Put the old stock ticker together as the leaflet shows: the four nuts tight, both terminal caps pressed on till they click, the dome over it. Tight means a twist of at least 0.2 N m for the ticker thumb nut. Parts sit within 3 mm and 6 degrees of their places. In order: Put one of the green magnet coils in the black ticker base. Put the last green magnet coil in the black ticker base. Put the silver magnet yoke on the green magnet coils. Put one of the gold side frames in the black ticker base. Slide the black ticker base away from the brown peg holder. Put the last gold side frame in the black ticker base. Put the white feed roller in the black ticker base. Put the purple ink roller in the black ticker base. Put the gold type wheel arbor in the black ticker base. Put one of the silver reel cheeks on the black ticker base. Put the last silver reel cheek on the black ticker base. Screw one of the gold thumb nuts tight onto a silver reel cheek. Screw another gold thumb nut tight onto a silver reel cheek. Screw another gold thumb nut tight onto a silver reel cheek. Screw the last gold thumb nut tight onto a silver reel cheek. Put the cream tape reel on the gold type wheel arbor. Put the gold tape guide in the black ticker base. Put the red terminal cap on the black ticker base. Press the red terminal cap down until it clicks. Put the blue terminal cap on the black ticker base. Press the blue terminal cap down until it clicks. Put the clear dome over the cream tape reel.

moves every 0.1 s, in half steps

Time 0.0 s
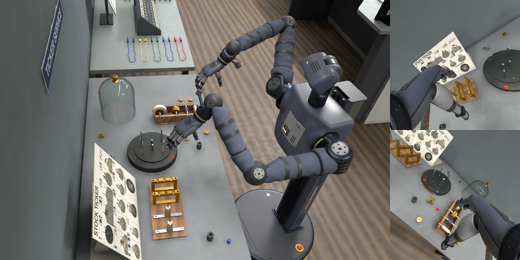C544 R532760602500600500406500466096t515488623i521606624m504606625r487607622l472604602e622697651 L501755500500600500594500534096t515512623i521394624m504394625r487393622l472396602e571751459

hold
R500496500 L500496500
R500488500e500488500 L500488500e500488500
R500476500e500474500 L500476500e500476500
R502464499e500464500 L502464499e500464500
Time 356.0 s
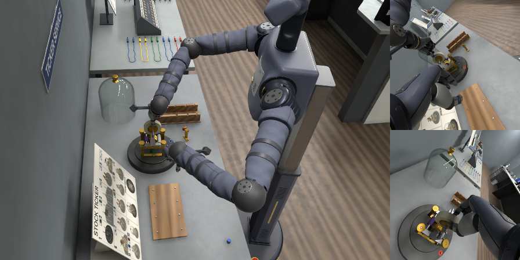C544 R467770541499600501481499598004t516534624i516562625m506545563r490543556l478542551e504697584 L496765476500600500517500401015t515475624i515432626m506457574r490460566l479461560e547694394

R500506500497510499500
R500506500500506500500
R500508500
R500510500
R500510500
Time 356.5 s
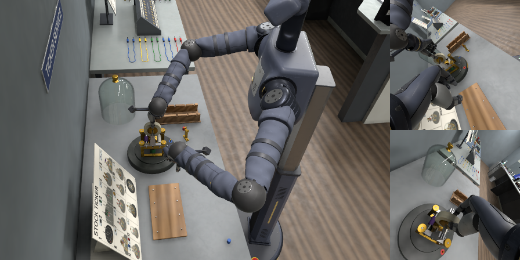C544 R466773541500600501485499599004t516534624i516562625m506545563r490543556l478542551e505699582 L496765476500600500517500401015t515475624i515432626m506457574r490460566l479461560e547694394

R500508500
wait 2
Rt501518494i503482494
Rt500506498i501494498
Rt500499500i500501500
Rt500498500i500502500
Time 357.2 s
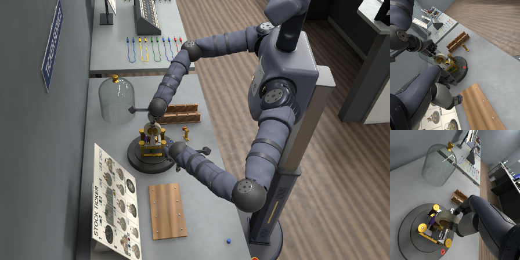C544 R466774541500600501485499599006t516533624i516563625m506545563r490543556l478542551e505699582 L496765476500600500517500401015t515475624i515432626m506457574r490460566l479461560e547694394

Rt500497500i500503500
Rt500496500i500504500
Rt500493500i500506500m500500502r500500503l501498502
Ri500503500m500498507r500499504l500499503
Ri499501500m500499509r500498507l501498505
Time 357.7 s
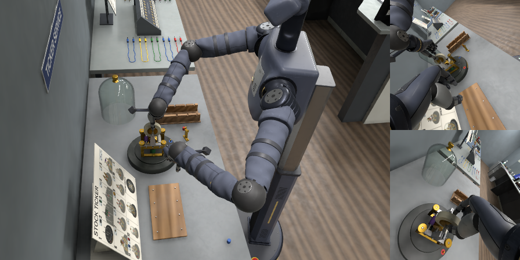C544 R466774541500600501485499599016t516526625i516569625m506544566r490542558l478541553e505700582 L496765476500600500517500401015t515475624i515432626m506457574r490460566l479461560e547694394

Rm500499507r500499504l500499503
R502498499m500500502r500501503
R500484500t499500500m500500502r500500502l500500502e497488503
R501466502t499496500i500504500e493474509
R503444507t499495500i500505500r500500502
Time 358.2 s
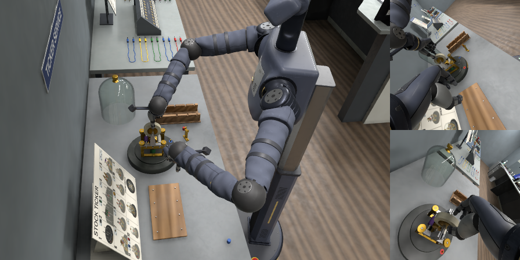C544 R466770541500600501485499599018t515524625i515570625m507543573r490541564l478540557e504697583 L496765476500600500517500401015t515475624i515432626m506457574r490460566l479461560e547695394

R509428516m500501501r500500502l500500502
R515426531t500498500r500499501
R520436544r500499501l501500501e497454553
R518456540e498446544
R512474525e500462528
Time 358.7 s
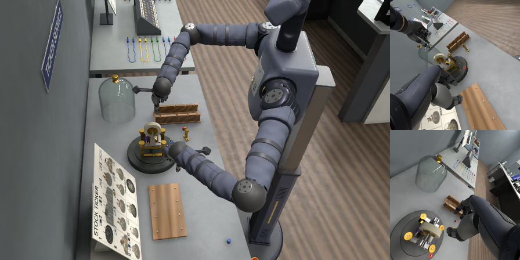C544 R470754548499600500485499599024t515520624i515574625m507544574r490540566l479540559e503685595 L496765476500600500517500401015t515475624i515432626m506457574r490460566l479461560e547695394

R506488510
hold
R499500498
hold
hold
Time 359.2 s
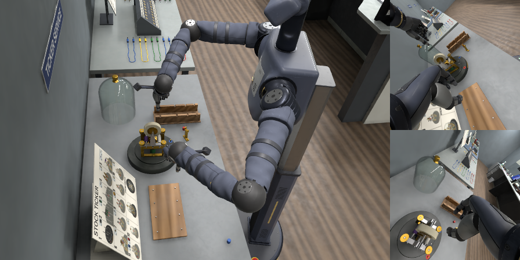C544 R471751550500600501485499599024t515520624i515574625m507544574r490540566l479540559e503683596 L496765476500600500517500401015t515475624i515432626m506457574r490460566l479461560e547694394

R503500501
R504502499499498496500
R507508495495494493500
R510512494494490490500
R517514493492488486500e504518509
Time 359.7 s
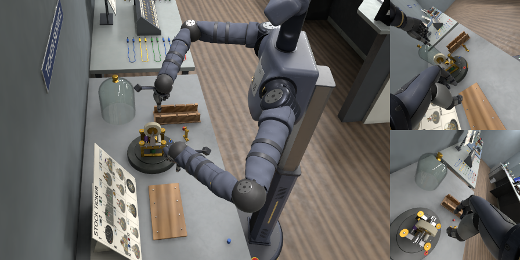C544 R472752550503600498482502598024t515520624i515574625m507544574r490540566l479540559e503684597 L496765476500600500517500401015t515475624i515432626m506457574r490460566l479461560e547694394

R522516489491484482500e505520513
R525518488489480478500e506520515
R526518485486478476500e507528512
R530518484483474474500e509528516
R535520484481470473500e510528520
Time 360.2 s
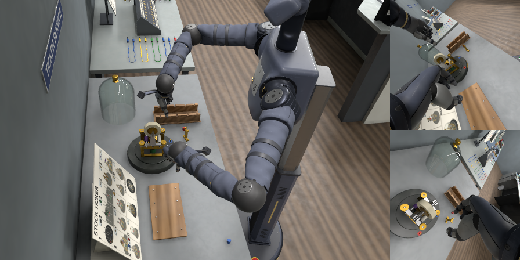C544 R480757545526596489464520591024t515520624i515574625m507544574r490540566l479540559e505691600 L496765476500600500517500401015t515475624i515432626m506457574r490460566l479461560e547694394

R538520483478468472500e513532521
R540518482476464473500e515536522
R541516484474460472500e518538523
R541514484470458473500e520542524
R542510485468456474500e522538528
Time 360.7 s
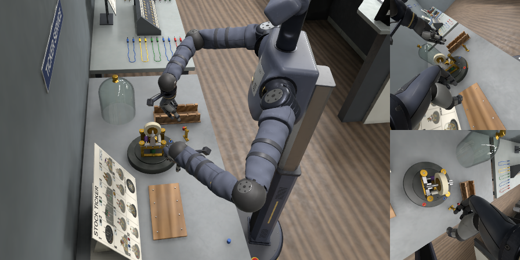C544 R491761540553583483447548570024t515520624i515574625m507544574r490540566l479540559e510701606 L496765476500600500517500401015t515475624i515432626m506457574r490460566l479461560e547694394

R542508487465454477500e525538529
R541506490462454481500e529542529
R540502493461452483500e533544530
R538500498458450487500e535542529
R535500501456450492500e539540532
